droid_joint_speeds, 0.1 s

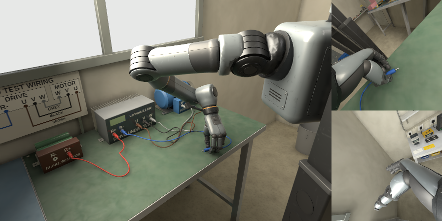R joints 6 86 51 122 -100 92 -56, 449 -307 566, 76 52 -39, 42 -85 -32, 96, tips 17 -13 122, 29 106 123, 6 107 125, -18 107 121. L joints 39 82 -80 119 -86 77 55, 223 255 16, 1 9 -100, 97 23 3, 15, tips 17 -32 123, 25 -65 124, 6 -63 123, -13 -41 66. Torso joints 677. Base. Camera -474 518 566, 88 -11 -46, -14 -99 -3

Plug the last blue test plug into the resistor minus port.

[0.00, 0.01, -0.01, -0.01, 0.00, -0.01, 0.00, 0.00, 0.000, 0.000, 0.000, 0.000, 0.000, 0.000, 0.000, 0.000, 0.000, 0.000, 0.000, 0.000, 0.00, 0.00, 0.00, 0.00, 0.01, 0.00, 0.00, 0.93, 0.010, -0.049, -0.012, -0.001, 0.031, -0.002, 0.000, 0.030, -0.004, 0.000, -0.002, -0.023, -0.002, 0.000, 0.000, 0.00]
